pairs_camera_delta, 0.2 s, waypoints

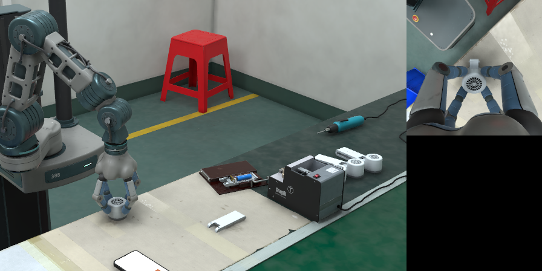R -232 183 1791, -3 91 42, 71 32 -63, 47, tips 0 -33 157, 32 0 157, 0 33 157, -33 0 157. Camera 964, 3 -91 -42

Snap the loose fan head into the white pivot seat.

position x=+0 y=+0 z=+0 grip=-17 thumb thumb_x=+0 thumb_y=+23 thumb_z=-11 index index_x=-34 index_y=+0 index_z=-18 middle middle_x=+0 middle_y=-35 middle_z=-19 ring ring_x=+36 ring_y=+0 ring_z=-19
